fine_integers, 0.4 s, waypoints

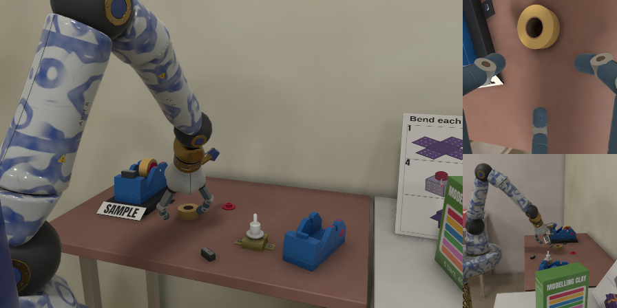R 430 -252 66, 53 7 -85, -84 -12 -53, 78, tips 0 -47 147, 41 24 147, -41 24 147. Base. Camera -445 -171 449, 93 -22 -29, -23 -97 0
43045,-25224,6581,-20168,17537,-5120,7843,0,-4739,14651,4061,2390,14656,-4072,2373,14657,0,0,0

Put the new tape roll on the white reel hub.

44542,-25379,6166,-20169,17533,-5118,8094,0,-4808,14641,4180,2393,14656,-4117,2389,14663,2,-3,4
